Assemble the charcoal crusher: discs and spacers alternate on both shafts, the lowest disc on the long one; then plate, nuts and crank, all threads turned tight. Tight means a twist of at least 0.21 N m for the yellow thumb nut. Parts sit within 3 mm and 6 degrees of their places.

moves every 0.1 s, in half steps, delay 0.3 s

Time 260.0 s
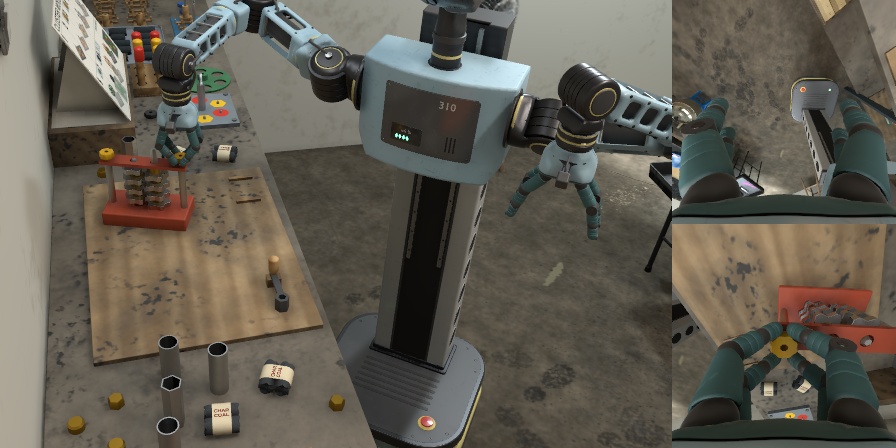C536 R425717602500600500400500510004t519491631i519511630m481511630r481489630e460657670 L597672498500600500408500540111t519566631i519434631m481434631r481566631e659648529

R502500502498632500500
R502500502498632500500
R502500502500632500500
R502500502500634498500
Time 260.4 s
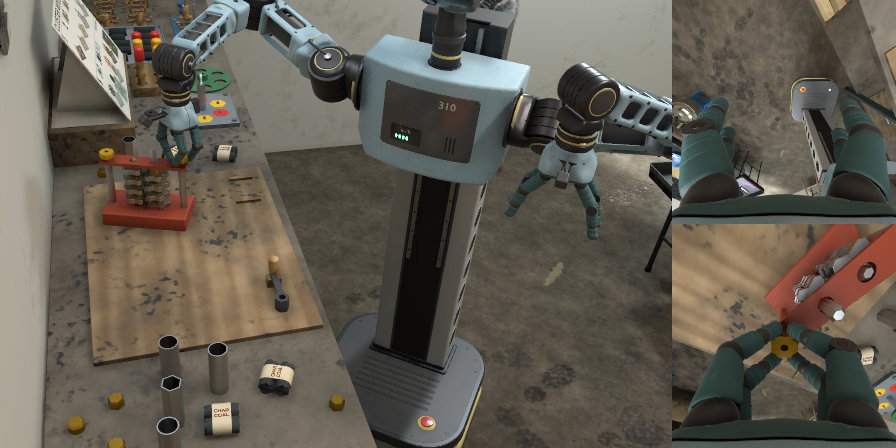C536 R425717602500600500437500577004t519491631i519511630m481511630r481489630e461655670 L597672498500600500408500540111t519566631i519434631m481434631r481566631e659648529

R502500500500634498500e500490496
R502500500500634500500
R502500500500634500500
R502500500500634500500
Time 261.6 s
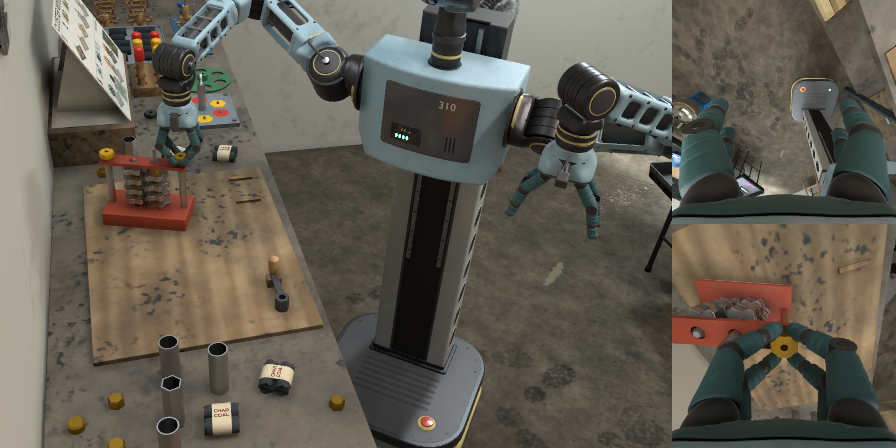C536 R425717603499600500600500492004t519491631i519511630m481511630r481489630e462647668 L597672498500600500408500540111t519566631i519434631m481434631r481566631e659648529

R502500500500634500500e503478490
R502500500498634500500
R500500500498632500500t500502499i500497499m500496498r500504498
R500500500498632500500t500501500i500501500m500501500r500501500
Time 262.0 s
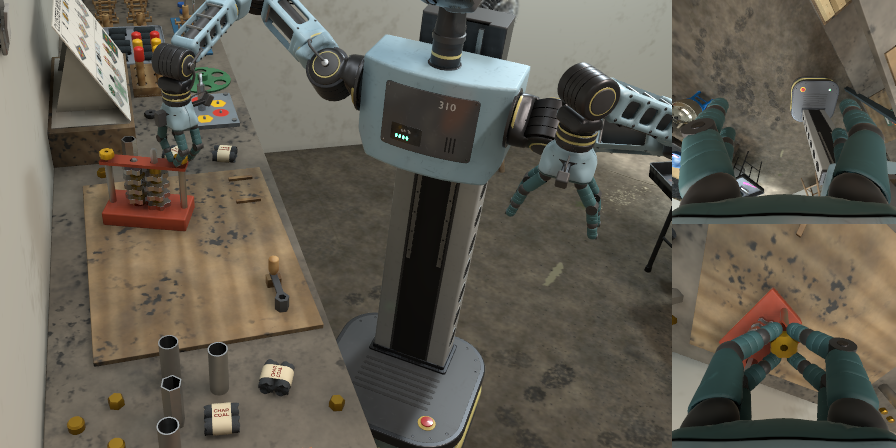C536 R425717603500600500565500424004t519491630i519510630m481511630r481489630e463644667 L597672498500600500408500540111t519566631i519434631m481434631r481566631e659648529

R500500500500586500500t500498500i500503500m500502500r500498500
R500500500500504500500t500496500i500505500m500504500r500496500e498506502
R500502500500426500500t500492500i500507500m500506500r500493500
R500500502500382500500t499492500i500506501m500506500r500493500
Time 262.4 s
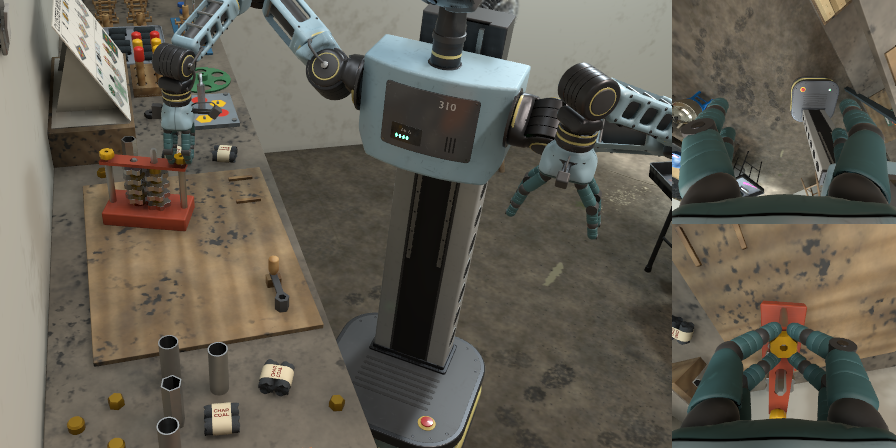C536 R425717602500600500493500400005t519490631i519511630m481512630r481488631e464639665 L597672498500600500408500540111t519566631i519434631m481434631r481566631e659648529

R502500504500370500500i500503501m500503501r500494500
R502498502500368500500t499498500r500498500
R504500502500368500500r500501500e493526510
R502498500500366502500i500501500
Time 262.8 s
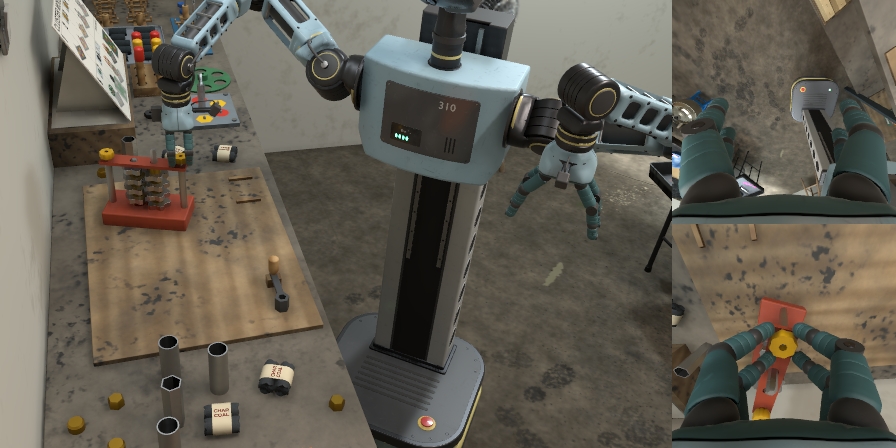C536 R425717602500600500529500404020t519482631i519517630m481518630r481482631e463641665 L597672498500600500408500540111t519566631i519434631m481434631r481566631e659648529

R500498502500366502500
R502500502500366502500
R502500502502366502500e494522506
R502498500502366500500
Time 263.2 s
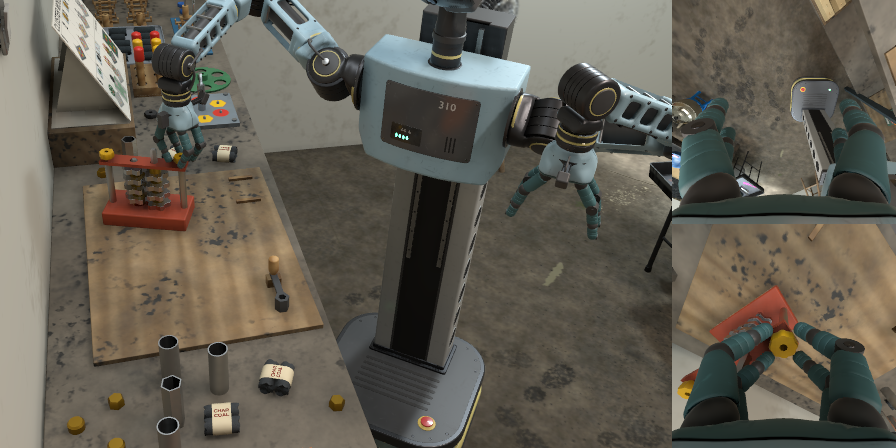C536 R425717602500600499588500453021t518481631i519518631m481518631r481481631e463645667 L597672498500600500408500540111t519566631i519434631m481434631r481566631e659648529

R502498500500368500500
R500500502500368500500
R500500502500368502500
R502498502500366502500e496520504
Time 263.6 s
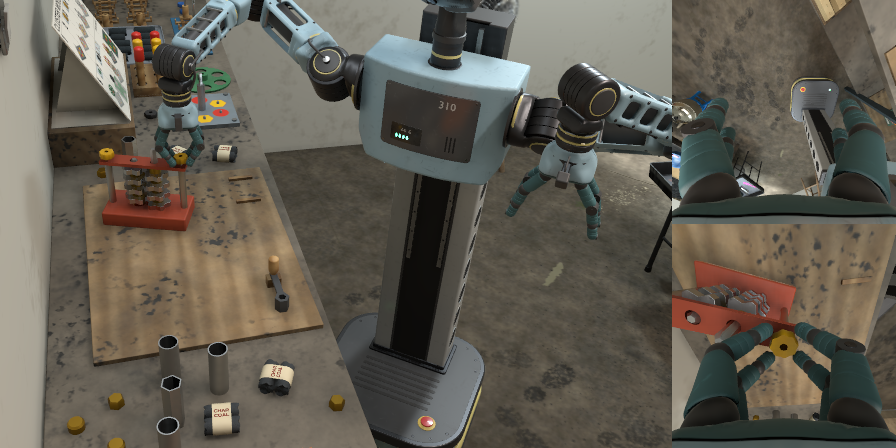C536 R425717602500600500596500529022t518481631i519519631m481518631r481482631e462648668 L597672498500600500408500540111t519566631i519434631m481434631r481566631e659648529

R502498502500366502500
R502498502500366500500
R502500502500368500500
R502500502500368500500
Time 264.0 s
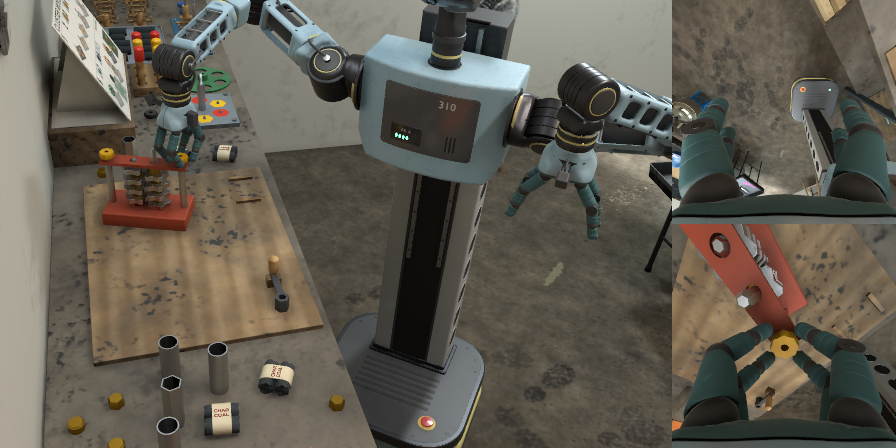C536 R425717602500600500548500588022t518481631i519519631m481518631r481482631e461651669 L597672498500600500408500540111t519566631i519434631m481434631r481566631e659648529

R502500502500366502500e498516504
R502498502500366502500
R502498500500366502500
R500498502502368500500
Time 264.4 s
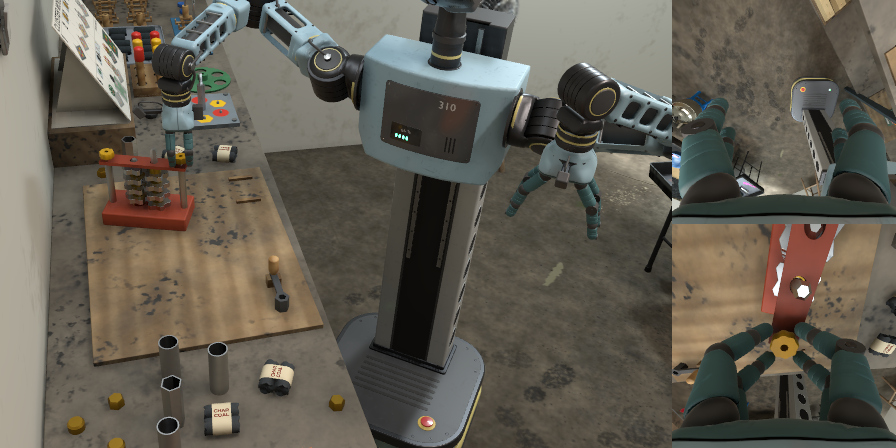C536 R425718602500600500472500596022t518481631i519519631m481518631r481482631e461653670 L597672498500600500408500540111t519566631i519434631m481434631r481566631e659648529

R500500502500368500500
R500500502500368500500e496514500
R502500502500366500500
R502498500500366500500
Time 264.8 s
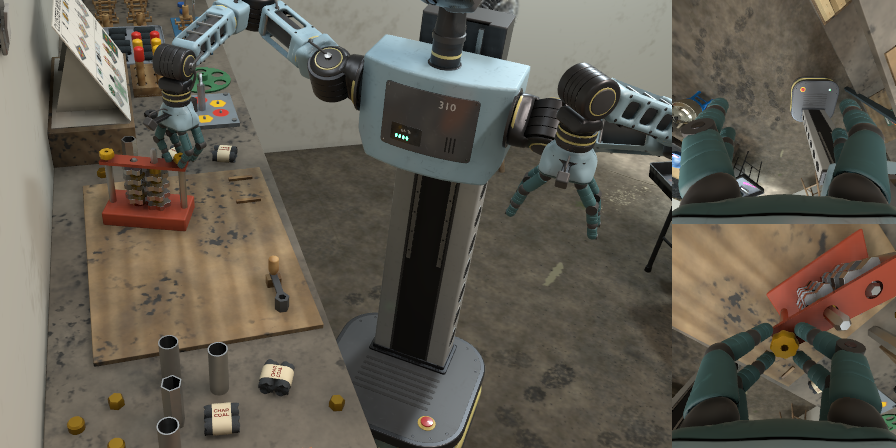C536 R425717602500600500413500549022t518481631i519519631m481518631r481482631e461655670 L597672498500600500408500540111t519566631i519434631m481434631r481566631e659648529

R502498502500366500500t500504500i500496500m500494499r500504500
R502498500500366502500m500494499e496512498
R502498502500390502500t500504500m500495500
R502500502500432502500t500504500i500496500m500496500r500504500
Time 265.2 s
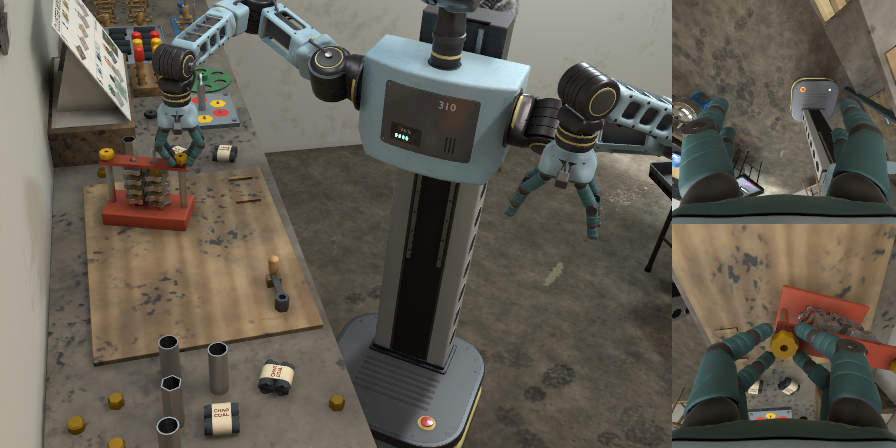C536 R425717602500600500404500473022t518481631i519519631m481518631r481482631e460657671 L597672498500600500408500540111t519566631i519434631m481434631r481566631e659648529

Rt500504500i500496500m500496500r500504500
Rt500504500i500496500m500497500r500504500
Rt501500500i500499500m500499500r500501500
Rt500502499i500495498m500495498r500505498
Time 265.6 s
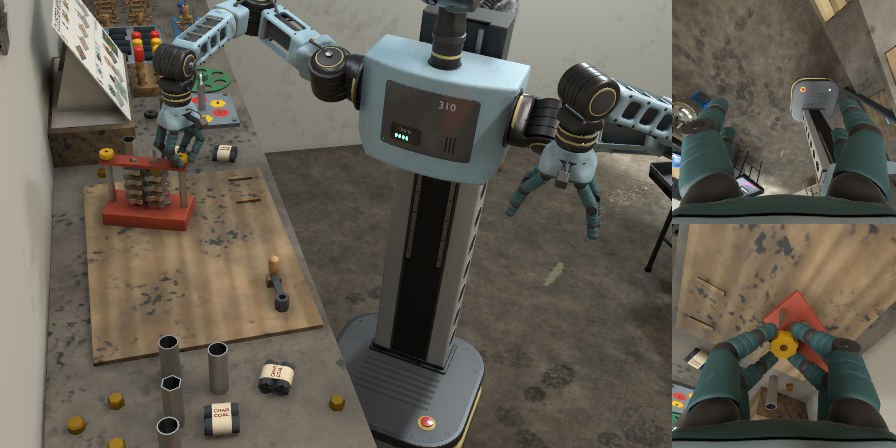C536 R425717602499600499434499425012t518486631i519514631m481512631r481486631e460659671 L597672498500600500408500540111t519566631i519434631m481434631r481566631e659648529

R502498500500524498500t500505498i500491496m500490496r500510496
R502498500500564498500t500505498
R502496502500602500500
R502496502500624500500e502494500
R502494502500632500500i500494498
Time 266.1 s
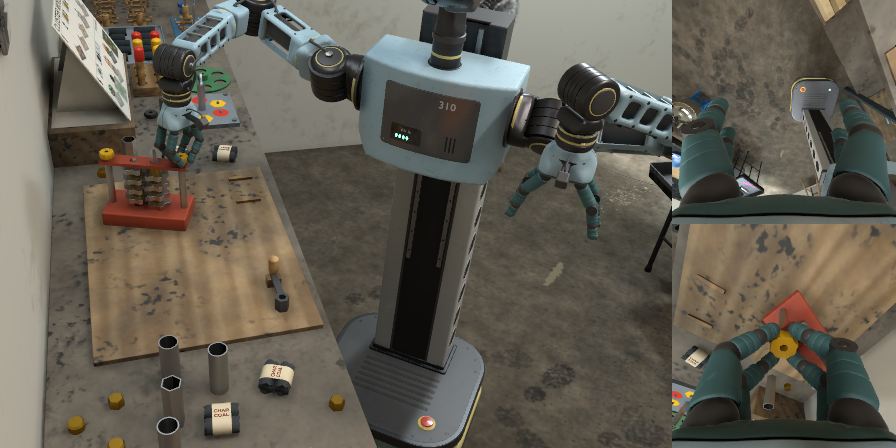C536 R425718602500600500433499425007t519489630i519512630m481510631r481487631e460659671 L597672498500600500408500540111t519566631i519434631m481434631r481566631e659648529

R502494500498634500500
R502496500498634500500
R504496500500634500500e502492502
R502496500500634500500
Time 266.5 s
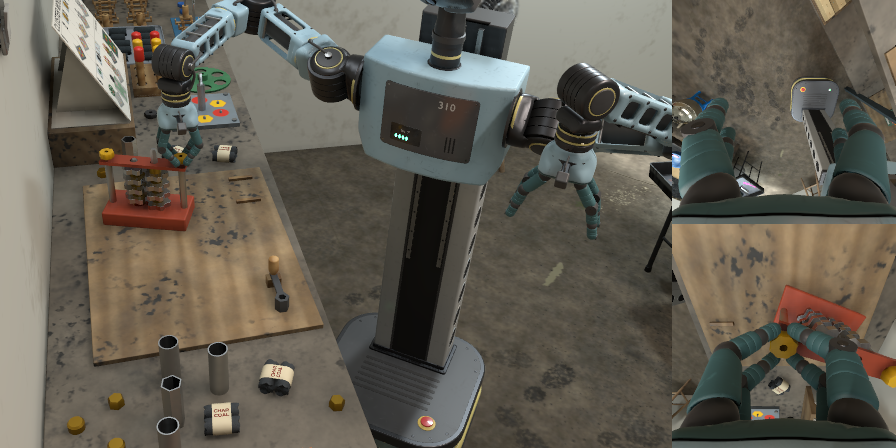C536 R425718602500600500402500480006t519489630i519511630m481509631r481488631e460657670 L597672498500600500408500540111t519566631i519434631m481434631r481566631e659648529

R502496500500634500500
R502496500500634500500
R502496500500634500500
R502496500500634500500e502490498
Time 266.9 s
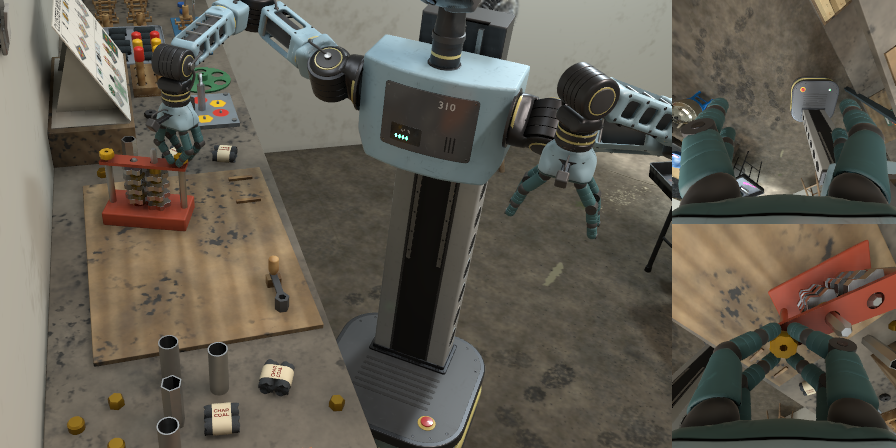C536 R425718603500600500417500556006t519490630i519511630m481509631r481488631e460656670 L596672498500600500408500540111t519566631i519434631m481434631r481566631e659648529

R502494500500632500500
R502496500500632500500
R502496500500634500500i500493497
R502496500500634502500e504488500
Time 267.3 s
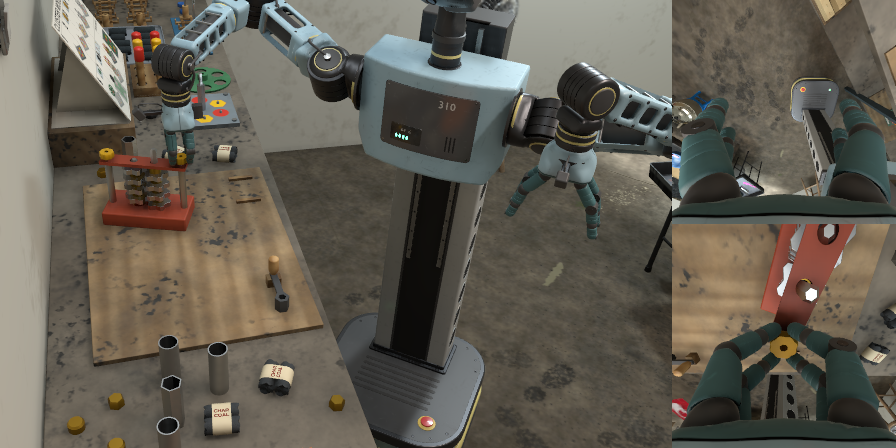C536 R425718603500600500480500598006t519490630i519511630m481510631r481488631e461653670 L597672498500600500408500540111t519566631i519434631m481434631r481566631e659648529

R502496500500634502500
R502496500500634500500
R502496500498634500500
R502496500498634500500
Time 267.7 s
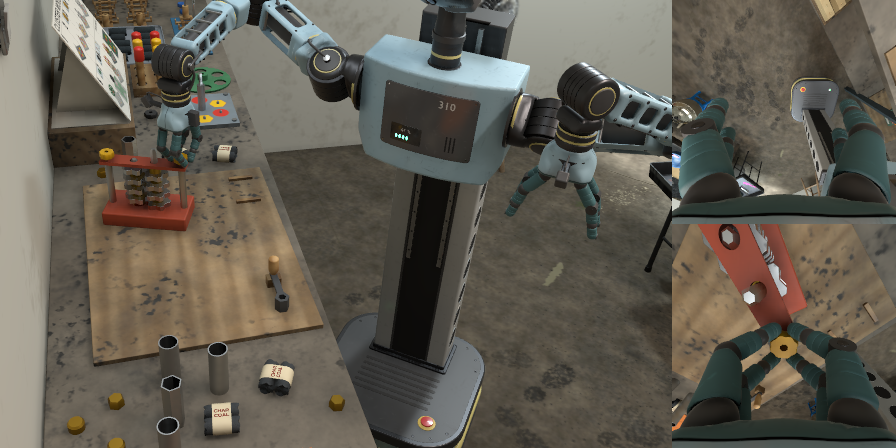C536 R425718602500600500555500584006t519490630i519511630m481510631r481488631e461651669 L597672498500600500408500540111t519566631i519434631m481434631r481566631e659648529

R502496500500632500500e504484496
R502496500500632500500
R500496500500634500500
R502496502498634500500
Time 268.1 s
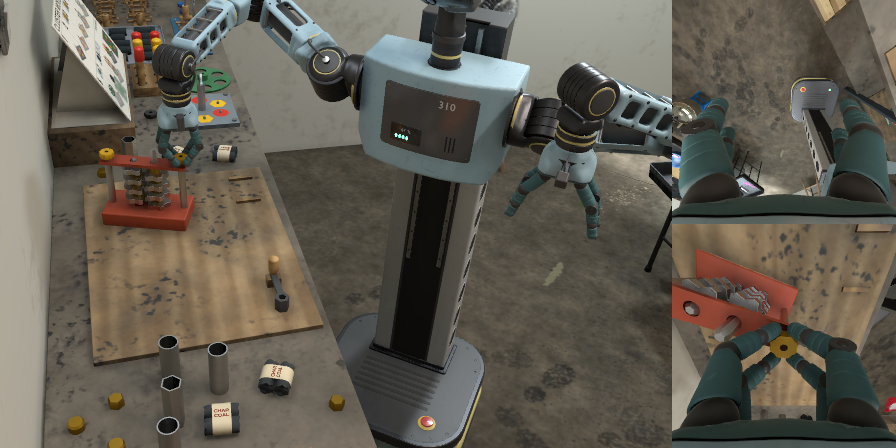C536 R425718602500600500598500520006t519490630i519511630m481510631r481489631e462648668 L597672498500600500408500540111t519566631i519434631m481434631r481566631e659648529

R502496502498634500500e506480494
R502496502498634500500
R502496502500634500500
R502496502500634500500t500501499i500497498m500496498r500504498
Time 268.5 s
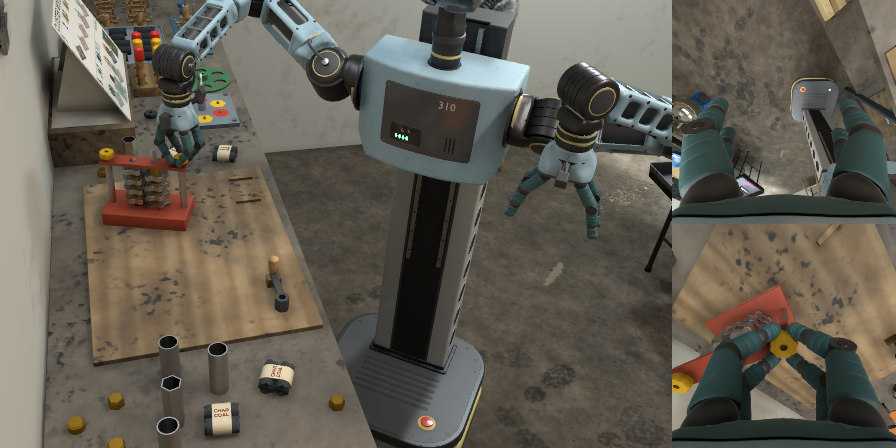C536 R425718602500600500584500446006t519490630i519511630m481509631r481489631e463645667 L597672498500600500408500540111t519566631i519434631m481434631r481566631e659648529

R502496502500632500500t500501500i500500501m500501500r500500499
Rt500498500i500502500m500502500r500498500
R502496502498504500500t500496500i500504500m500504500r500496500e500506502
R502496500500426500500t500494500i500506500m500507500r500494500e495524512
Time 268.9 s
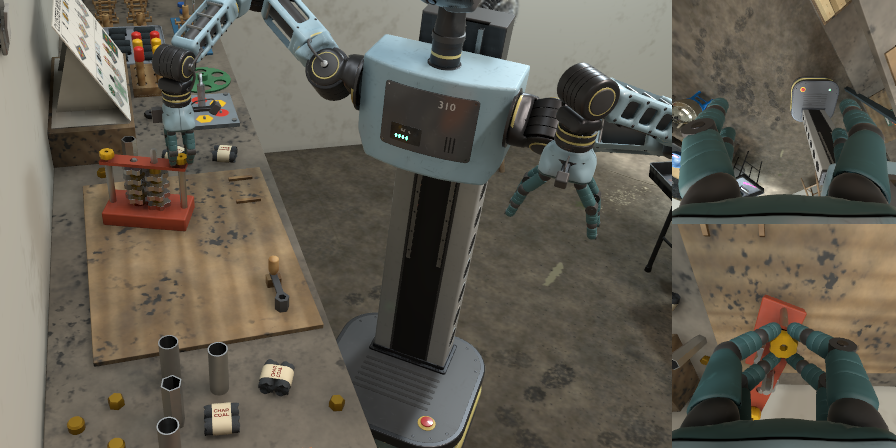C536 R425718602499600500521500402006t519489630i519511630m481509631r481488631e463641665 L597672498500600500408500540111t519566631i519434631m481434631r481566631e659648529

R502498500500382500500t500494500i500506500m500508499
R500498502500368500500t500496501i500504500m500505500r500497500
R500500502500366500500
R502500502500366500500
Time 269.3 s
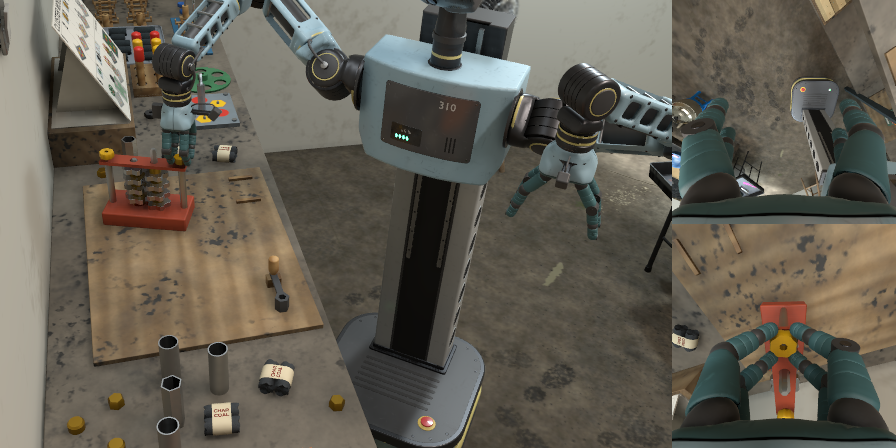C536 R425717602500600500501500400013t519485630i519515631m481514631r481484631e464640665 L597672498500600500408500540111t519566631i519434631m481434631r481566631e659648529

R502500502502368502500
R502498502502368502500e492524506
R502498500500368502500
R502498502500366500500
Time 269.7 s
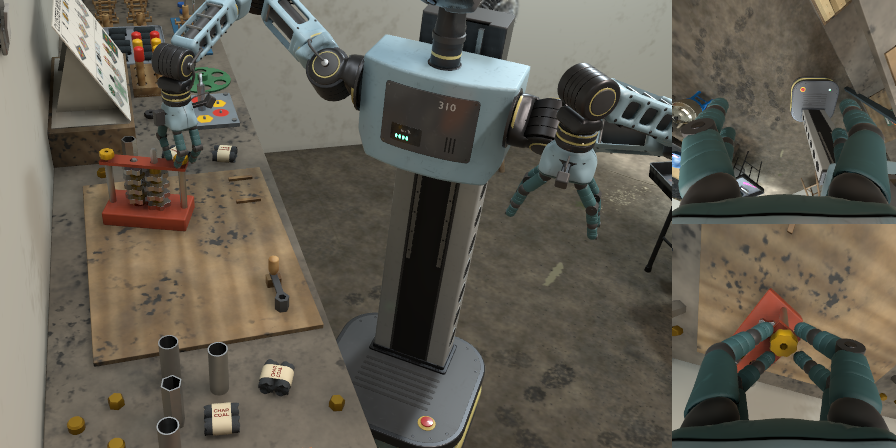C536 R425717602500600499571500429021t519481631i519519631m481519631r481482631e463644667 L597672498500600500408500540111t519566631i519434631m481434631r481566631e659648529

R502500502500366500500
R502500502502366500500
R502500502500366502500e494522504
R500498500500366502500
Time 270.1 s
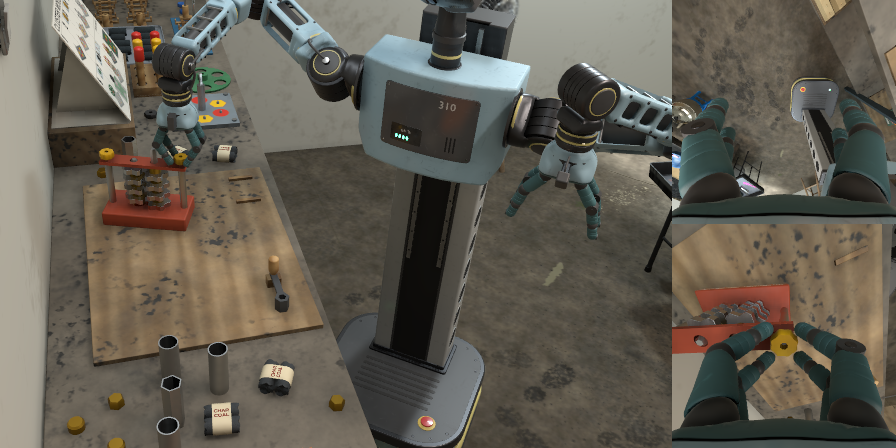C536 R425717602500600499600500499021t519481631i519519631m481519631r481482631e462647668 L597672498500600500408500540111t519566631i519434631m481434631r481566631e659648529

R500498502500368500500
R502498502500368500500
R502498502500368500500
R502498500500366502500e498518506
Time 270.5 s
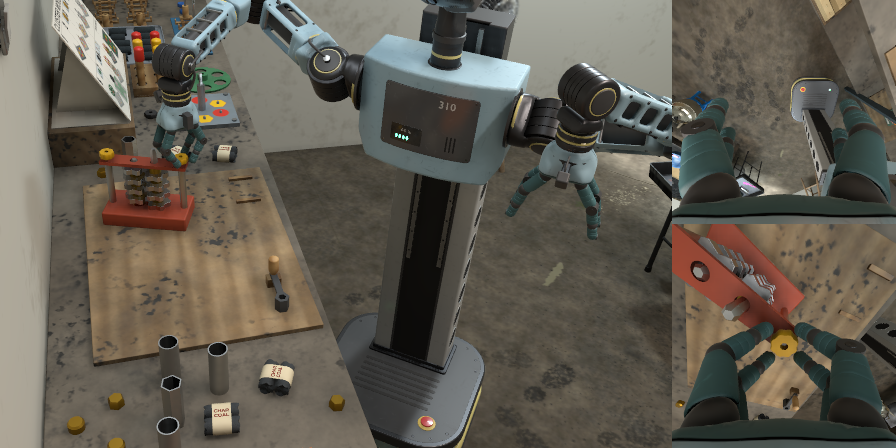C536 R425717602500600499571501570021t519481631i519519631m481519631r481482631e461651669 L597672498500600500408500540111t519566631i519434631m481434631r481566631e659648529

R502500502500366502500
R502500500500366502500
R500500502500368500500
R500498502500368500500
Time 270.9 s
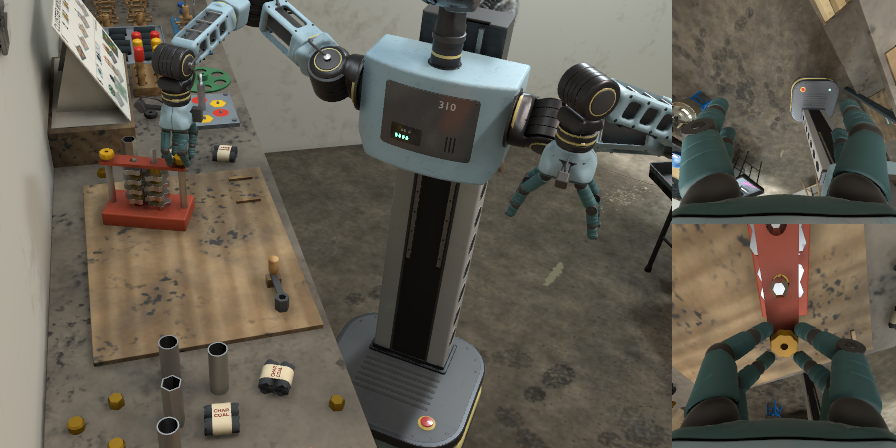C536 R425717602500600500501500600021t519481631i519519631m481519631r481482631e461653670 L597672498500600500408500540111t519566631i519434631m481434631r481566631e659648529

R502498502500368500500e498512502
R502498502500366502500
R502500502500366502500
R502500502500366500500e496514500
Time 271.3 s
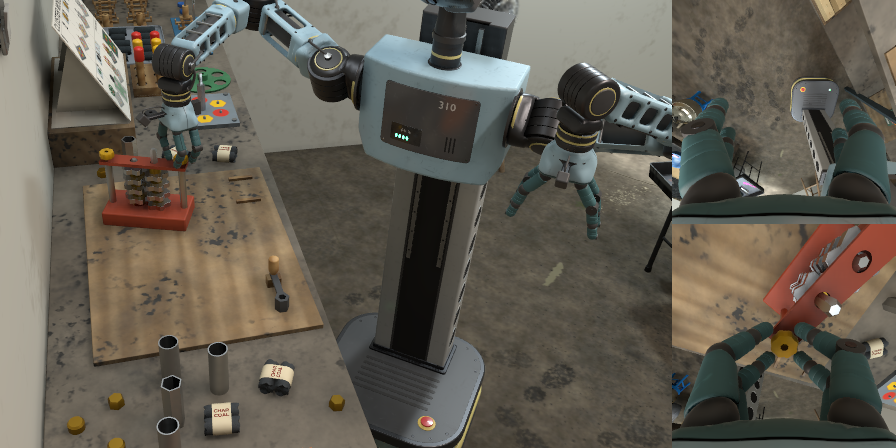C536 R425717602500600500430500572021t519481631i519519631m481519631r481482631e461655670 L597672498500600500408500540111t519566631i519434631m481434631r481566631e659648529

R502498500500366500500
R502498500500366500500t500505500i500496500m500496500r500504500
R500498500500368502500
R500500502500390502500t499505500m500496500
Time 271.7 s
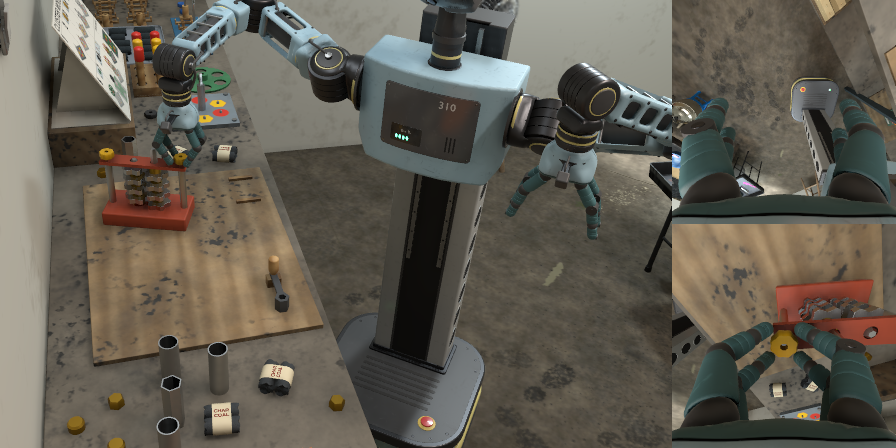C536 R425717602500600499400500502021t519481631i519519631m481519631r481482631e461657671 L597672498500600500408500540111t519566631i519434631m481434631r481566631e659648529

R502500502502432500500t499505500i500496500m500496500r500504500
R502498502t500504500i500496500m500496500r500504500
Rm500496500
Rt500501500i500496500m500496500r500499500
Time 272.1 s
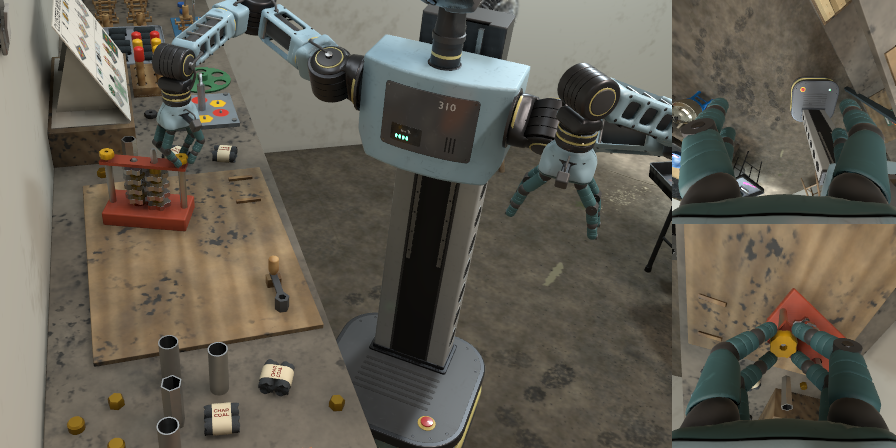C536 R425717602500600499426499433014t519486631i519515631m481515631r481485631e460658671 L597672498500600500408500540111t519566631i519434631m481434631r481566631e659648529

Rt500503499i500497499m500496499r500505498
R502500502498524500500t500506497i500493497m500492496r500510496e500504500
R502500502498564500500t500505498i500495498m500495498r500509497
R500500502498604500500m500496498
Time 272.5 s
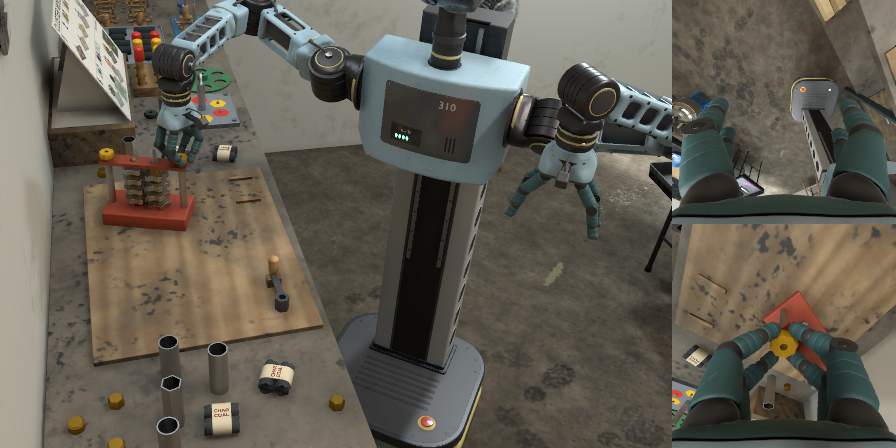C536 R425717602500600500435500424008t519489631i519513631m481512631r481486631e460658670 L597672498500600500408500540111t519566631i519434631m481434631r481566631e659648529

R500498500500626500500r500506498e500494498
R500498500500632500500i500495498m500495498r500507498
R500498500500632500500t500504498i500494497m500494497r500508497
R500498502500632500500i500493497m500493497r500509496
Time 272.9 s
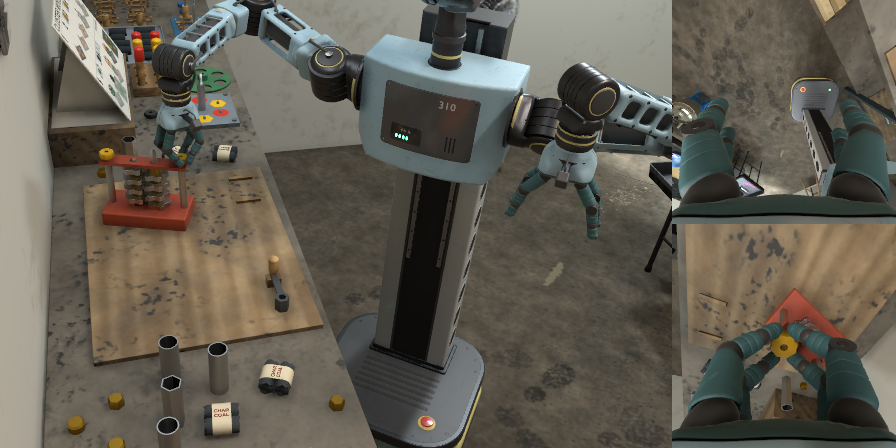C536 R425717602500600499416500445004t519491630i519511630m481511631r481488630e460658671 L597672498500600500408500540111t519566631i519434631m481434631r481566631e659648529

R502498502500634500500e502492500
R502498502500634500500
R502498502498634500500i500494498r500508497
R502498502498634500500t499504499
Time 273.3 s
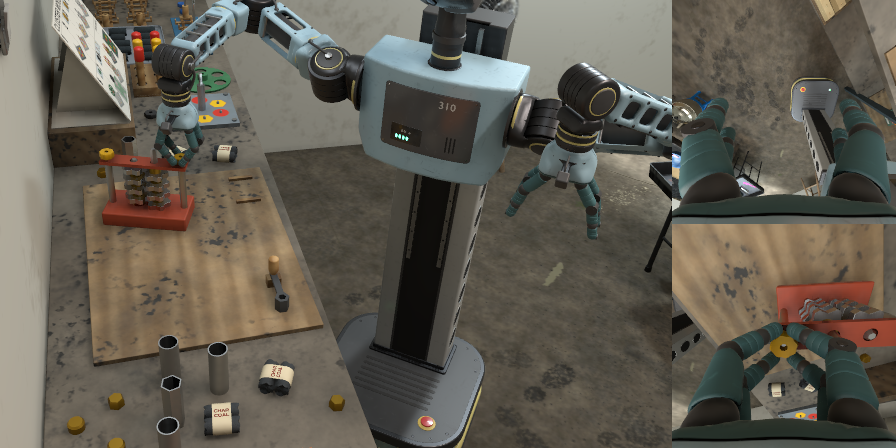C536 R425717602500600500402500519003t519491630i519510630m481510630r481488631e460656670 L597672498500600500408500540111t519566631i519434631m481434631r481566631e659648529

R502498500500634500500e502490500
R502498500500634500500
R502498500500632500500
R502498502500634500500
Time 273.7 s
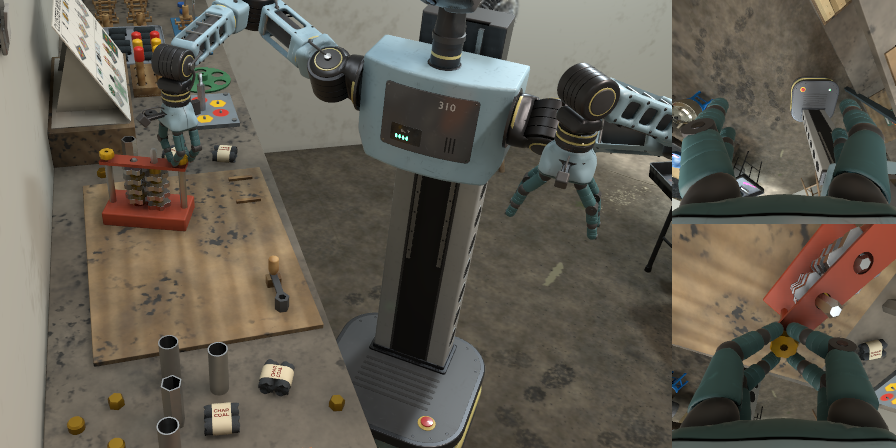C536 R425717602500600499444501583003t519492630i519511630m481511630r481488630e461654670 L597672498500600500408500540111t519566631i519434631m481434631r481566631e659648529

R502498502500634500500e502488496
R502498502500634500500
R502498500500632500500
R502498500500632500500
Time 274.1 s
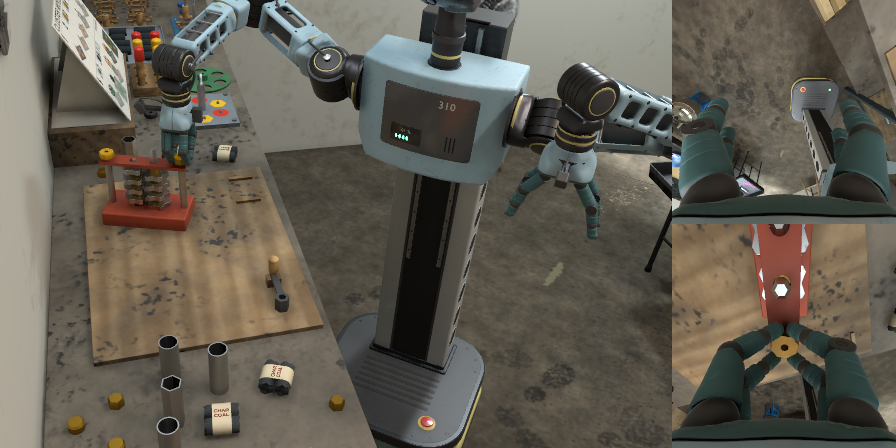C536 R425718602500600500519500598002t519492630i519510630m481511630r481488630e461652669 L597672498500600500408500540111t519566631i519434631m481434631r481566631e659648529

R502498500498634500500e502486496
R502498500498634500500
R502498500498634500500
R502498500500634500500
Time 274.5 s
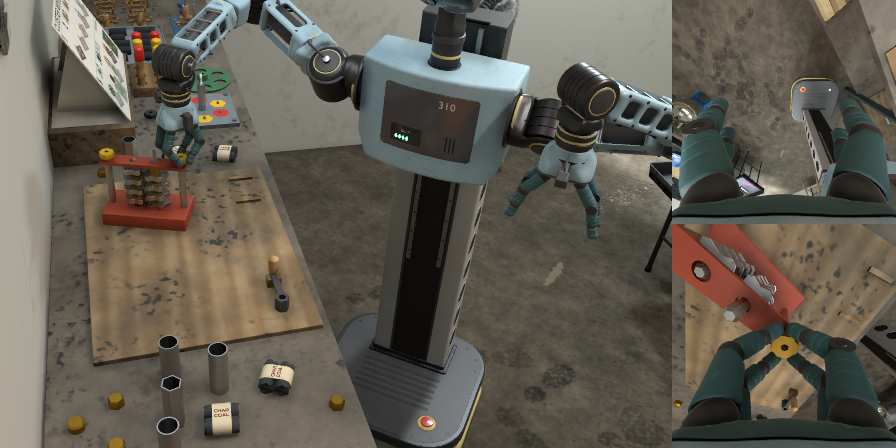C536 R425718602500600500582500557002t519492630i519510630m481511630r481488630e461650669 L597672498500600500408500540111t519566631i519434631m481434631r481566631e659648529

R502498500500634498500e502484492
R502498500500634500500
R502498500498632500500
R502498500498632500500
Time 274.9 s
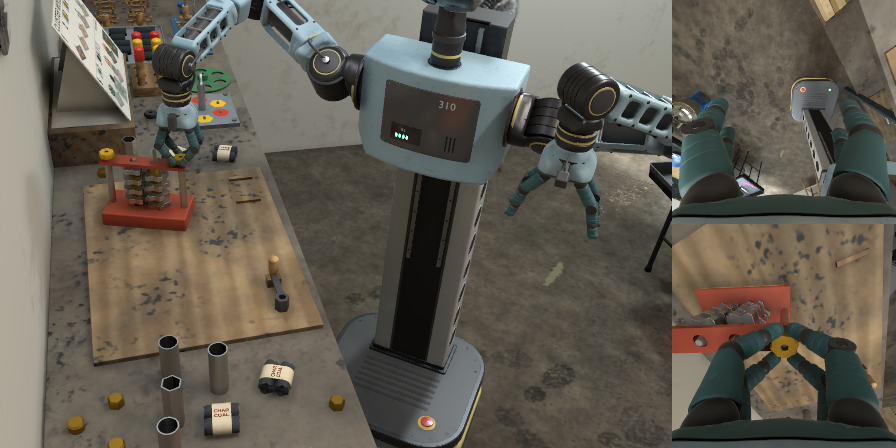C536 R425718603500600500598500482002t519492630i519510630m481511630r481488630e462647668 L597672498500600500408500540111t519566631i519434631m481434631r481566631e659648529

R500498498498634500500e504480492
R500498500498634500500t500501499i500497498m500496498r500504498
R500498500500634500500t500501500i500501500m500501500r500501500
R500498500500586500500t500498500i500503500m500503500r500498500
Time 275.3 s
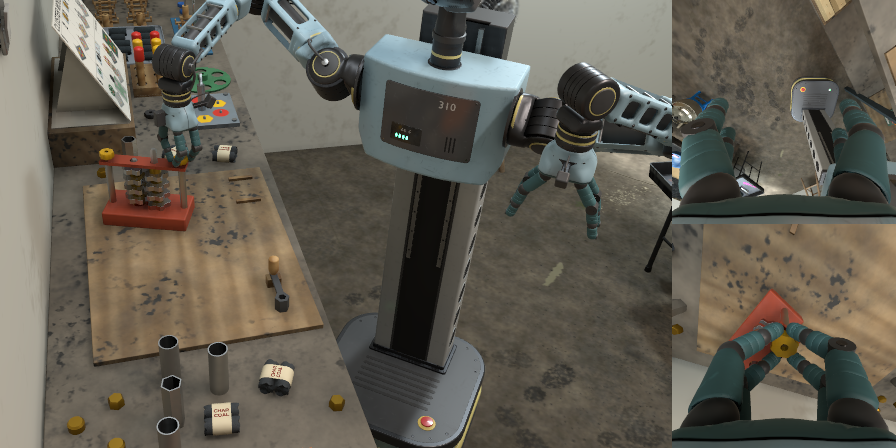C536 R425718603500600500557500418002t519492630i519510630m481511630r481488630e463643666 L597672498500600500408500540111t519566631i519434631m481434631r481566631e659648529

R500498500500504500500t500496500i500504500m500504500r500496500
R500498500500426500500t500491500i500508500m500507500r500493500e497520510
R500500502500382500500t499490500i500509501r500493500
R500500502500370500500t499491501i500505501m500504501r500495500
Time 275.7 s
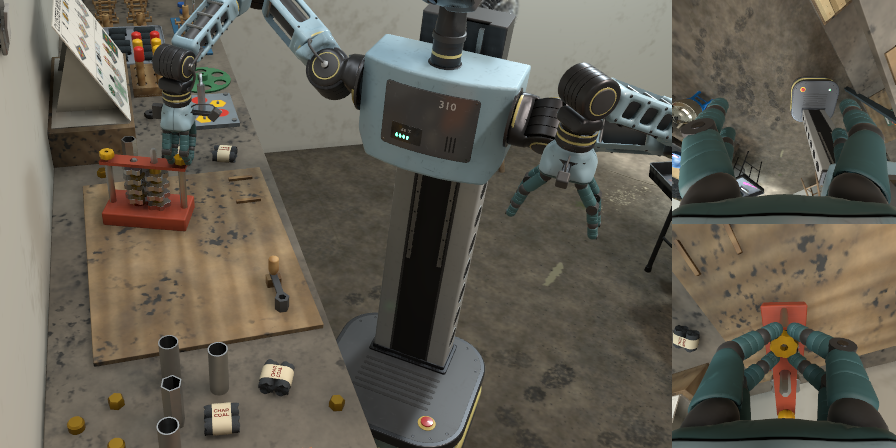C536 R425718602500600500487500401004t519491631i519511630m481512630r481487631e464639664 L597672498500600500408500540111t519566631i519434631m481434631r481566631e659648529

R502500502500366500500i500501501r500500501
R502498502500366500500t500500501r500502500
R502498502500366500500t500502500e495524510
R502500502500368500500
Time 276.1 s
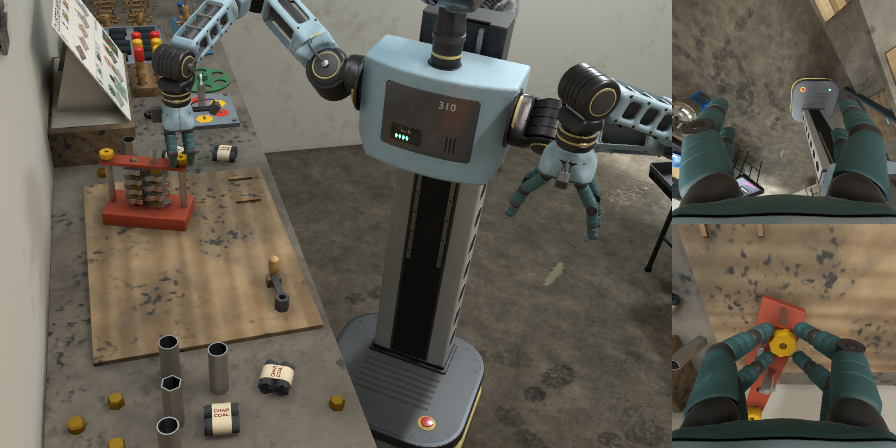C536 R425718602500600500538500408022t518481631i519519631m481518630r481480631e463643666 L597672498500600500408500540111t519566631i519434631m481434631r481566631e659648529

R502500502500368502500
R502500502500368502500
R502498500500366502500e496520506
R502498500502366502500
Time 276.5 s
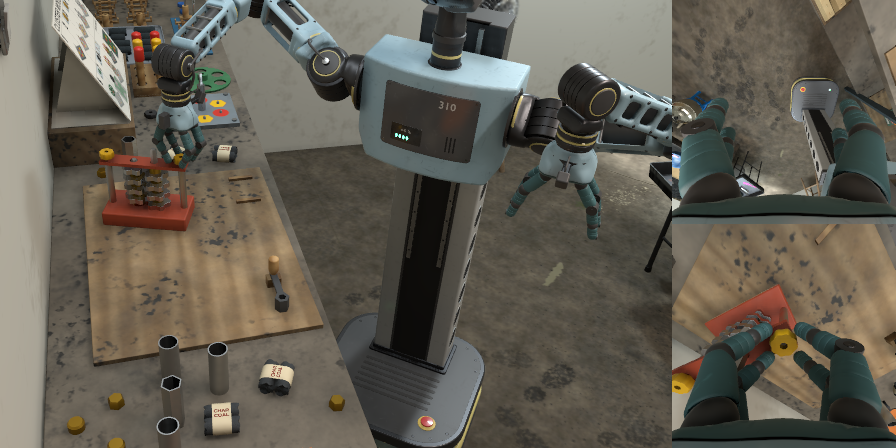C536 R425718602500600499592499462022t518481631i519518631m481519631r481481631e462646668 L597672498500600500408500540111t519566631i519434631m481434631r481566631e659648529

R500498502502366502500
R500500502500366500500
R502500502500368500500e496518504
R502500502500368500500
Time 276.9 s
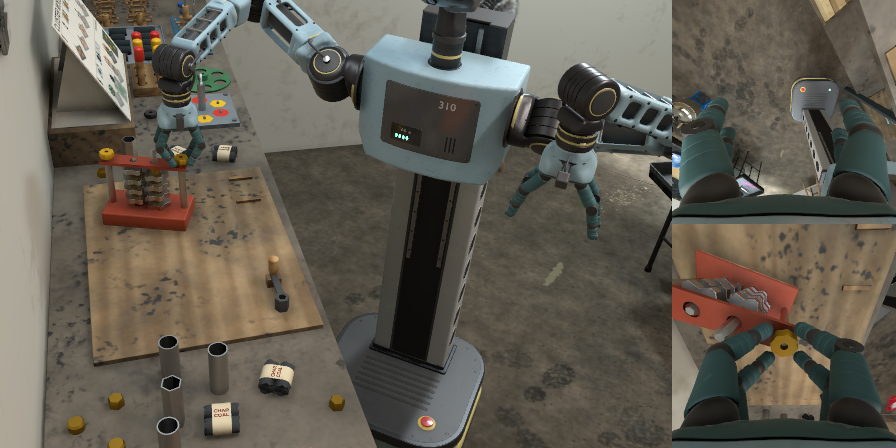C536 R425718602500600499593500538021t518481631i519518631m481519631r481481631e462649669 L597672498500600500408500540111t519566631i519434631m481434631r481566631e659648529

R502498502500368502500
R502498502500366502500
R502498500500366500500
R502498500500366500500e496516502
